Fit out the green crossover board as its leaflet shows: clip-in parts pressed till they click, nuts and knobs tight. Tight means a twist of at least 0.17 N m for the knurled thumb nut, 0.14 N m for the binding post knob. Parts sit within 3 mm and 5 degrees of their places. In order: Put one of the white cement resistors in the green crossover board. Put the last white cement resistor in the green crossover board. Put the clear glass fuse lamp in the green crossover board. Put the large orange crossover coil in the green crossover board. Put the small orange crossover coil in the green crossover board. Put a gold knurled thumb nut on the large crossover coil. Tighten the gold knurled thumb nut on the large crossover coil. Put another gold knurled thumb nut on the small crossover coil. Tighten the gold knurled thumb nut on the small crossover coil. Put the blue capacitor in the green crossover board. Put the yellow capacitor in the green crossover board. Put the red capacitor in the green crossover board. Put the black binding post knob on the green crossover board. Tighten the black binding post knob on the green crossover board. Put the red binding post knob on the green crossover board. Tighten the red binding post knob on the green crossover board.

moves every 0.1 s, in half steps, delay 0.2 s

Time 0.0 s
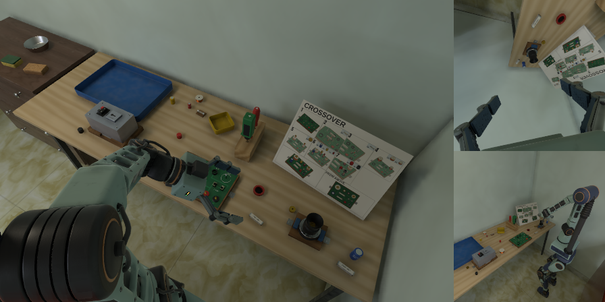C553 R508668336582558498499505600138e461573269

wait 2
R501500504504502502500
R501502512514504505500
R502502519520508507500
R502502526528512511500e511500494
R503502533537516512500e514502492
R505500539545522516500e514502492
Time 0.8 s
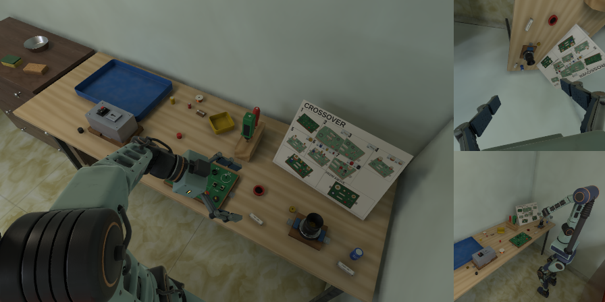C553 R508669340578562502505490599138e462573268

R510500543548528521500e514502492
R517500545553536523500e512502499
R527500542555546523500e505500506
R541498537558558524500e498498517
R559498531563572523500
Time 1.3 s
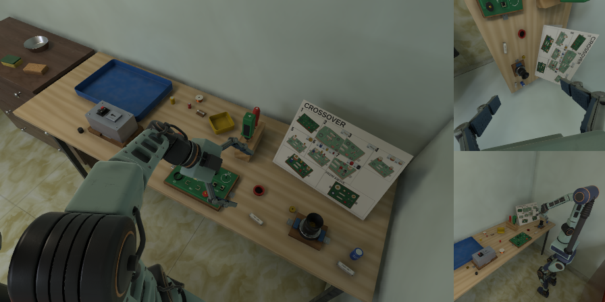C553 R512669352567573511541451577138e464573268

R577500522563584523500
R591504511560592520500
R598508501555592513500
R604514492552590509500
R601520484545584506500e513512570
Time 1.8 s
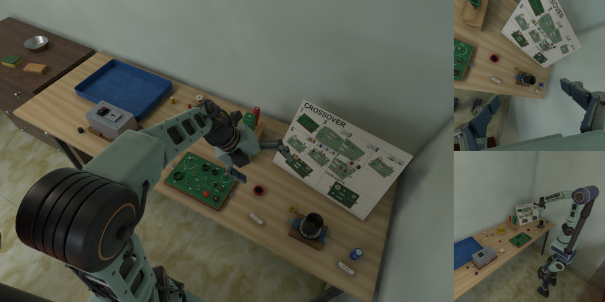C553 R534670357558582504581443488138e461574283

R602528476539580505500e527516569
R597538466534574505500e537520565
R587546462529568505500e545522559
R579554455525564506500e553526553
R573562450522558506500e558528547
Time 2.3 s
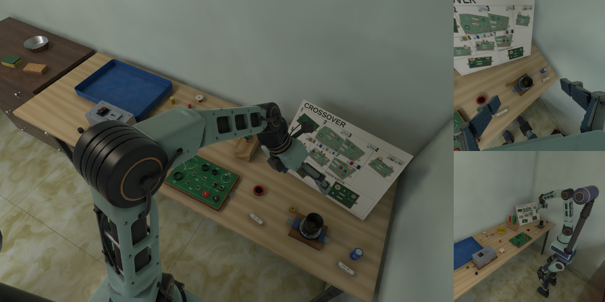C553 R561678351550586492547465419138e469579303

R566566448519556506500e563530537
R559568445518554507500e569532528
R557570442518552507500e571534521
R552566443518550507500e570532512
R546562445516546505500e568532504
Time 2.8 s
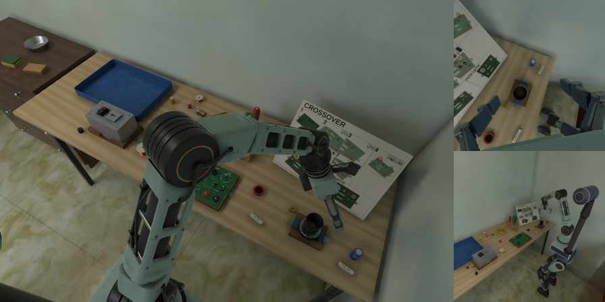C553 R579696337537592484497483401138e487588313

R542562446515544504500e563532497
R534558452514540505500e557530492
R528550454512536503500e550528490
R524542459512530503500e543522487
R518536464510526503500e536520488
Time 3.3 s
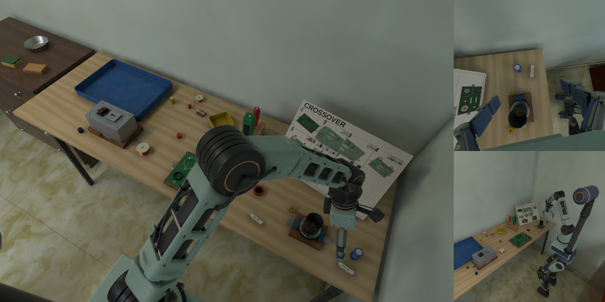C553 R591713323525596484458495409138e504597313

R517530472507520502500e530516490
R510524480506516501500e521512492
R506514485503510500500
hold
R502500499
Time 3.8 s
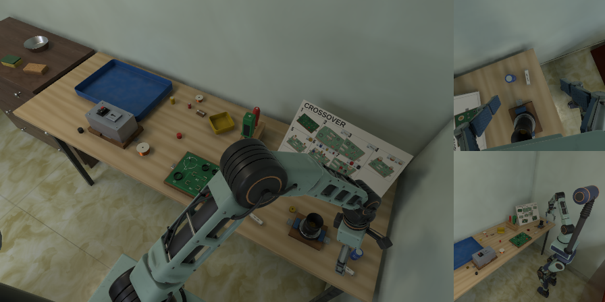C553 R594720316519597486442500419138e512601310

R500500500502500499500
R500500500
hold
R506512498501502502460
R514534492502504503460
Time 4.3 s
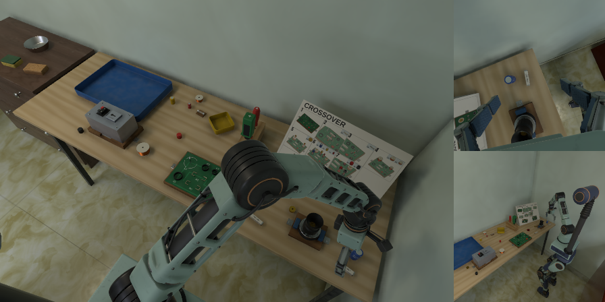C553 R594720316520597486442500419138e512601310

R522556489504506505460
R526574488505508506460
R523572487504508505460
R514558492502504503460
R505534496503502500460
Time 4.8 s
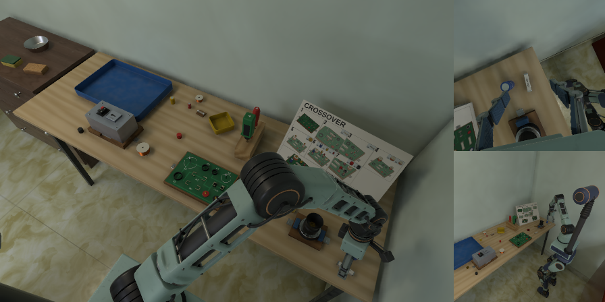C553 R600736313514598488437499423086e523612310

R500514500502500499464
hold
hold
hold
R506518501500504500500
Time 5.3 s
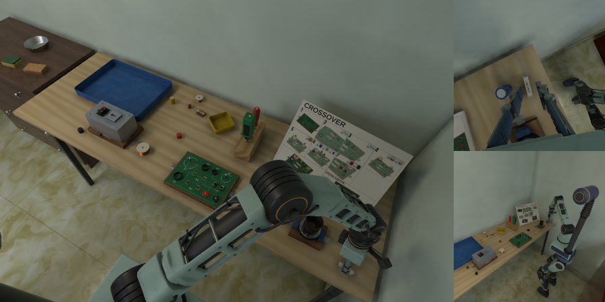C553 R601740313514598489436500423036e525615309

R508534504
R507538502500502500500
R506528501
R502516499
hold
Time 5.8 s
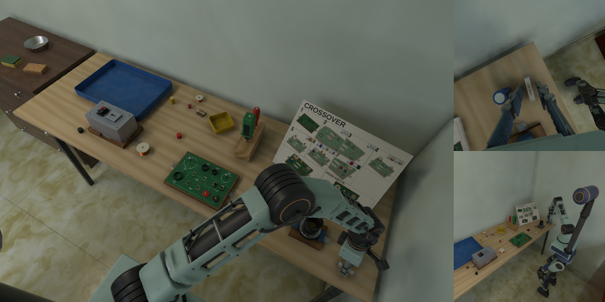C553 R602747313513598488435500424036e528620311

hold
R500500500500500500465
hold
hold
hold
hold
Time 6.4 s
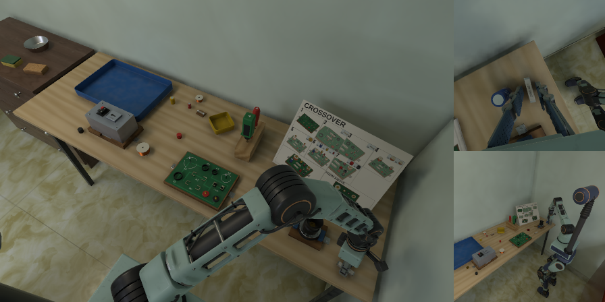C553 R602748313513598489435500424022e528621311

hold
R497496500
R493478500
R484458499
R454454495500498500500
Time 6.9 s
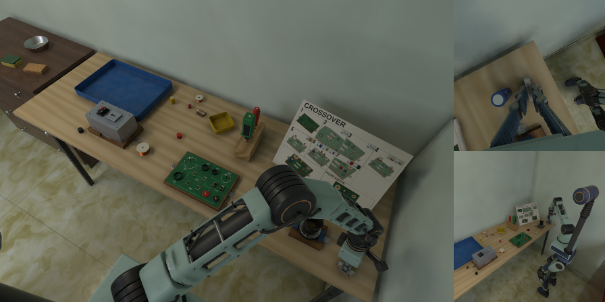C553 R602747313513598488435500424012e527619311

R420462493500496500500
R410462493500496500500
R417460493500496503500
R437468493
R455480494
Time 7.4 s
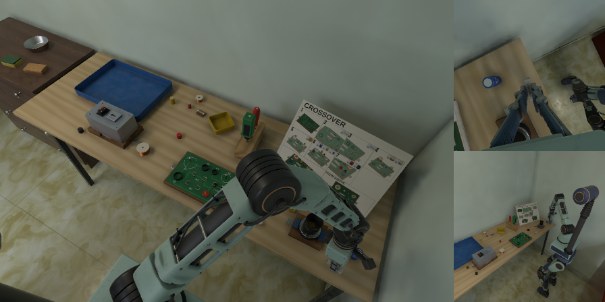C553 R585736311515598489437501422012e513602309

R478492497
R494498499498498501500
hold
R500500500
hold
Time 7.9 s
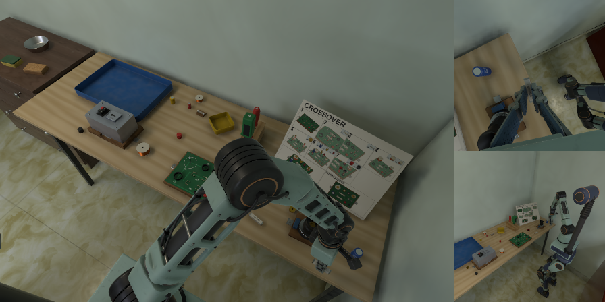C553 R577732310514598489438500421012e509598308

B501502500
B502505500
B503508500
B504511500
B505515500
B506518500
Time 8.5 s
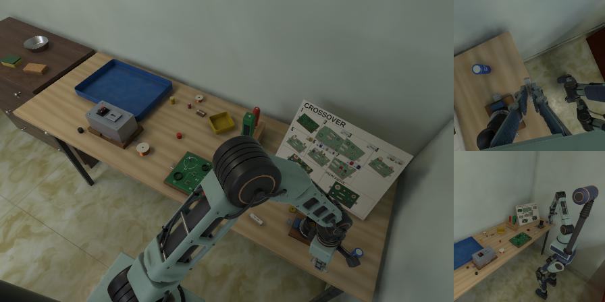C553 R575732312514598489438500421012e507598311

B507521499
B508523499
B509526500
B510528500
B511530500
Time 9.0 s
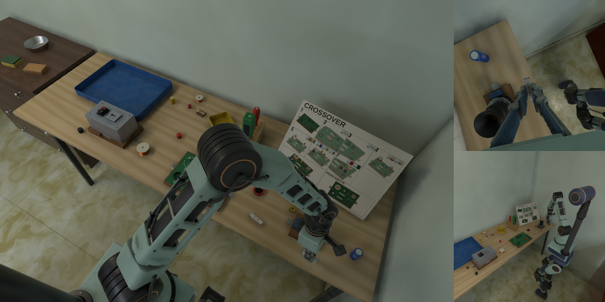C553 R567732320514598489438500422012e498598320

B511533500
B512534499
B512535499
B513536500
B513537500
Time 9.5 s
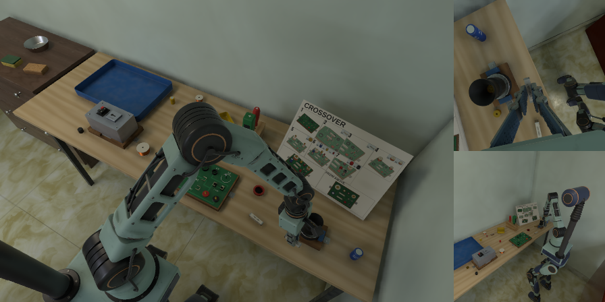C553 R554732334514598489438500422012e485598334

B513538499
B513539499
B514539500
B514538500
B513538499
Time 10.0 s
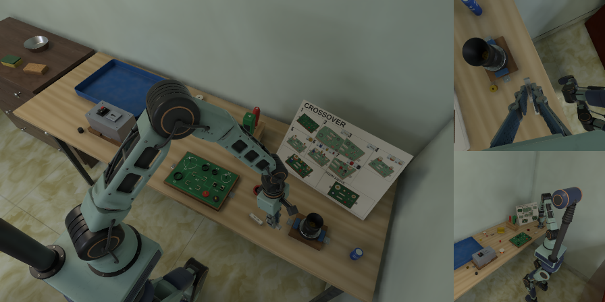C553 R538732350514598489438500422012e469598350

B512536499
B512535500
B512534500
B512533500
B511531499
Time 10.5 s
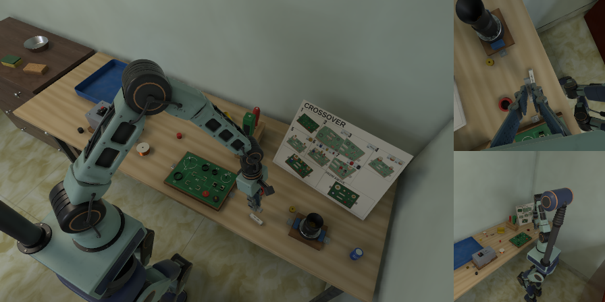C553 R524732365514598489438500422012e455598365

B510528499
B509526500
B508524500
B507521500
B507518500
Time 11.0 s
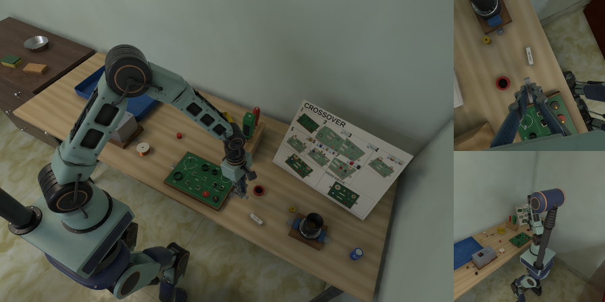C553 R512732377514598489437500422012e443598377

B506515500
B504512500
B503508500
B502505499
hold
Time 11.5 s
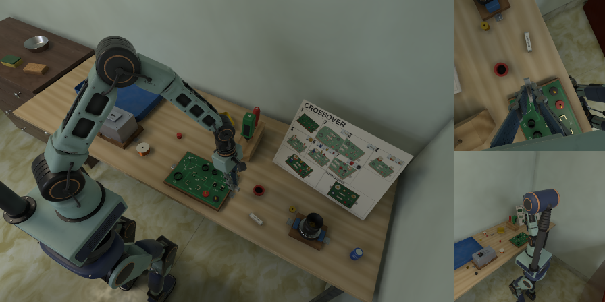C553 R506732384514598489437500422012e438598383

hold
hold
hold
hold
R476500506500496500500
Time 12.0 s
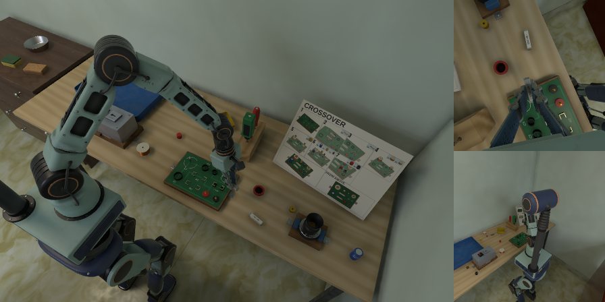C553 R505732385514598489437500422012e438598384

R450502511500494500500
R427500516500490500500
R411498518500488500500
R402496517501488502500
R398496515500488503500
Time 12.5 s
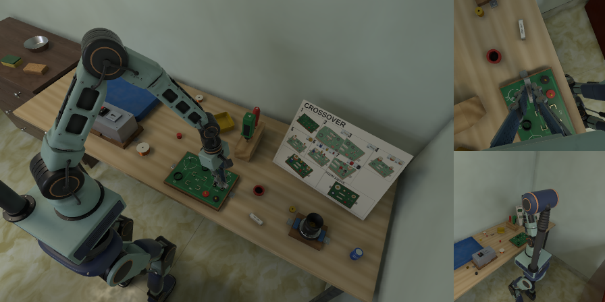C553 R490732388515598490443501418012e429592384

R404510513500488503500
R417524511500490503500
R442532507500492503500
R470530503
R487520500
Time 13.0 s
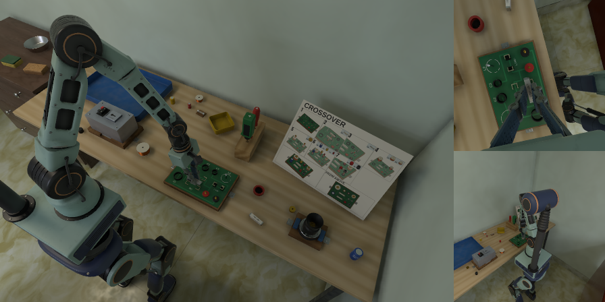C553 R468735390516598491451500413012e419588386

hold
hold
hold
R504510502495500506500
R507520502491502512500
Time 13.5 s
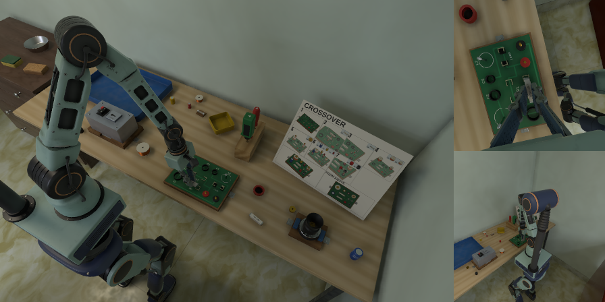C553 R465738390515599491452500412012e420589388

R507516502
R501506502
R499504498500500500500
hold
R504502499
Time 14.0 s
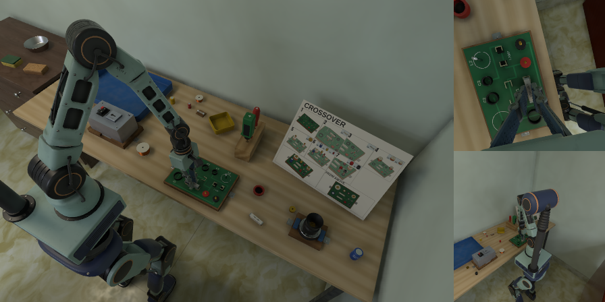C553 R466741391509599487451493413012e424593391

R506502498
R503504500498500497500
R501504502497500492500
R502504503
R504502505
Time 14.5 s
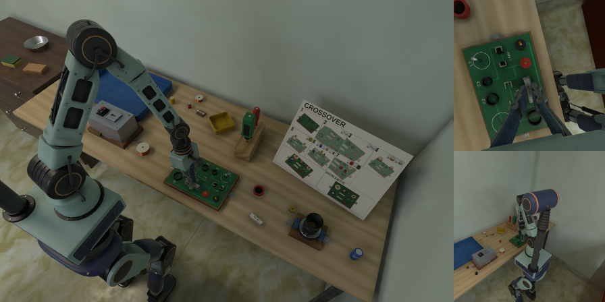C553 R466742391512598485451493413012e422593394

R501502502508500497500
R500500500512500493500
R499500498511500494500
R499500498
hold
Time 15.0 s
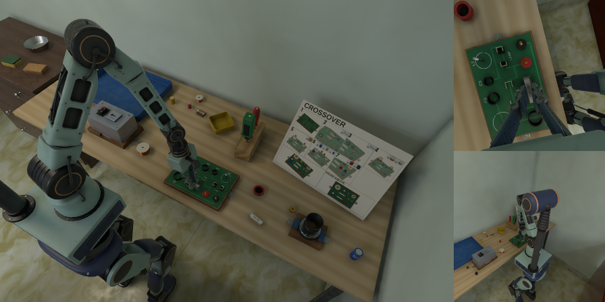C553 R466742391516598492451500413012e423592390

R500500500
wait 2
R500508500
R500516500
R500520500
R500524500498500501500
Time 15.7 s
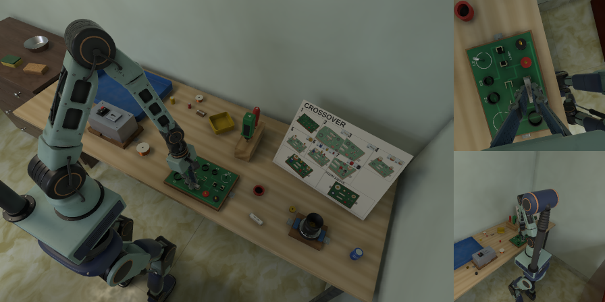C553 R466743391516598492451501413012e424592390

R500526500
hold
hold
R500512500
R500498500
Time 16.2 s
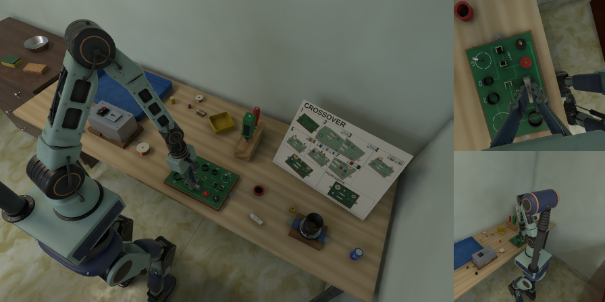C553 R466743390516598491451500413012e424593391

R500496500
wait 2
R500498500
R500500500500500500510
R500500500500500500509
hold
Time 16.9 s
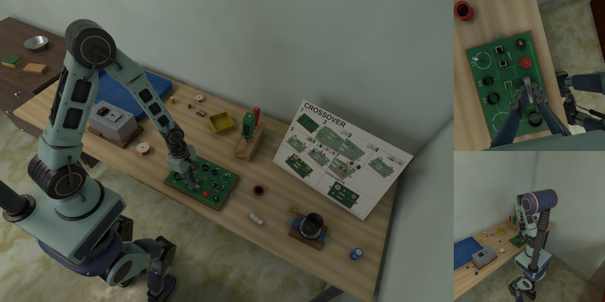C553 R466743390516598491451500413012e423592391

hold
R500496500
R503480498
R509462493499502498514
R534456476498506497500
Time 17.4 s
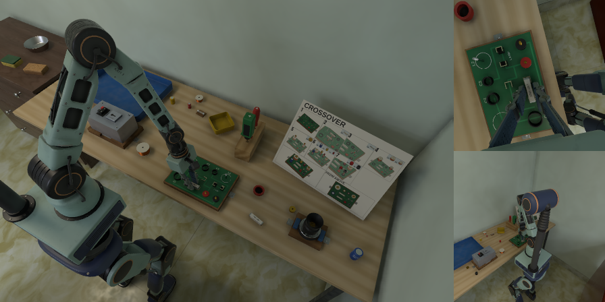C553 R466742390516598491451500413021e422591390

R563462457498508497500
R578472445498508497500
R584480442498508497500
R587490446496508495500
R590502446496510495500
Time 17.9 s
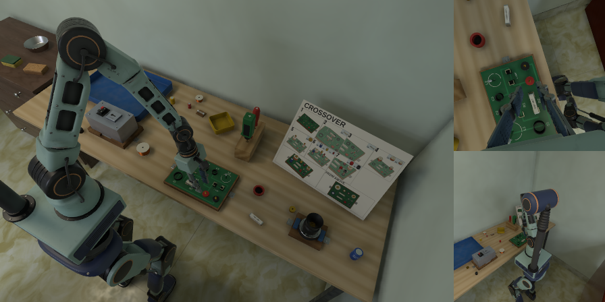C553 R481732381518598489446500416035e425589382

R589514449496510495500e560532486
R592520452496508495500
R594518455496508495500
R592514459496508495500
R587512463498508494500
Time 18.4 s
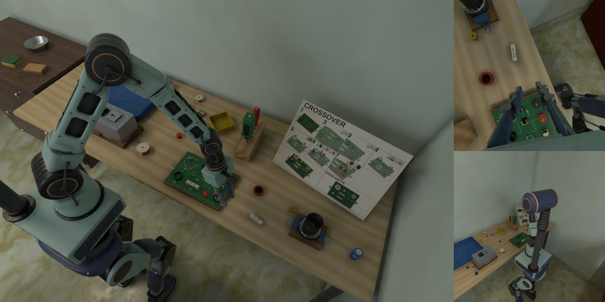C553 R506734367520597484439500421035e441598378

R580514466498506494500
R557520476496504495500
R532522486
R515514493
hold
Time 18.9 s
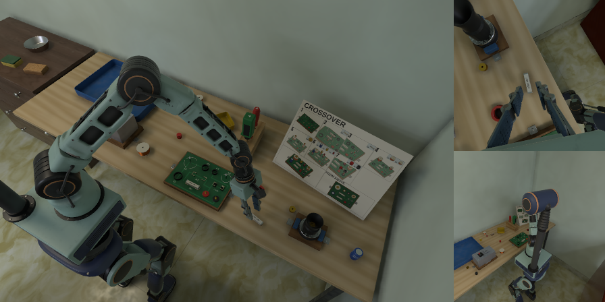C553 R527739359521596481434499425035e452609377

hold
hold
R502518499500502500500
R503536498500506500500
R503540498
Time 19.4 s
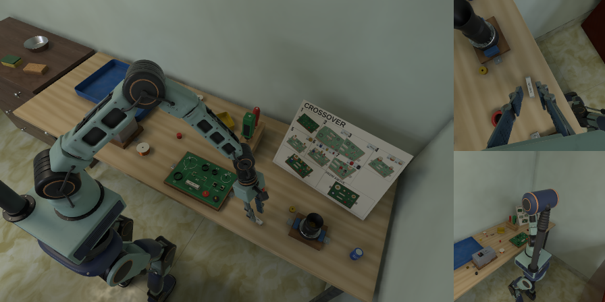C553 R528740358522596481434500425035e453610377

R502528499
R502516499
hold
hold
R500500500500500500465
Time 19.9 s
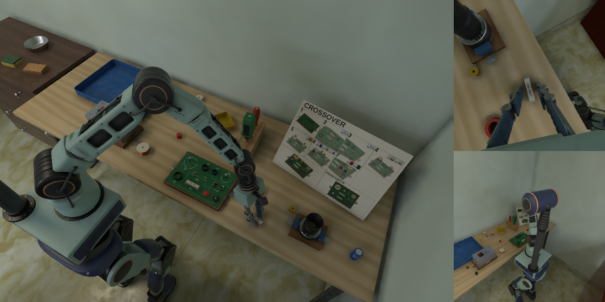C553 R529748357521596480432500426035e457615378

hold
hold
hold
hold
hold
